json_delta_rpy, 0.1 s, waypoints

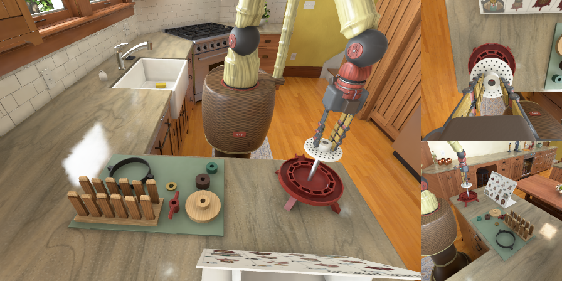R 489 231 239, 0 0 -100, 0 -100 0, 38. Base. Camera 1028 -127 653, -79 -1 -62, -2 100 1

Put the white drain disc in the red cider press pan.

{"arm": {"position": {"x": 0.6, "y": 0.2, "z": -25.6}, "rotation": {"roll": -0.2, "pitch": 0.2, "yaw": -0.2}, "grip": 0.20}, "base": {"forward": -0.3, "left": -0.2, "turn_left": 0.0}}
